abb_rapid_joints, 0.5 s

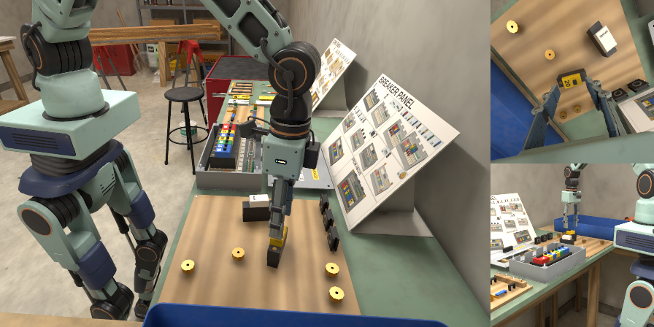R joints 25 45 13 89 -12 48 0, 564 -155 105, 0 0 -100, 13 99 0, 58. Torso joints 452. Base. Camera 580 -583 486, -17 83 -53, 98 21 1
MoveAbsJ [25.1,44.7,12.8,88.6,-11.9,48.0,-0.4], vmax, fine, tool0;
g_MoveTo 57.8;
Set_torso [451.7];
Set_base [0.0,0.0,0.0];

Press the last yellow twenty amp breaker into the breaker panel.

MoveAbsJ [24.5,48.0,12.0,88.7,-12.4,44.6,0.1], vmax, fine, tool0;
g_MoveTo 57.9;
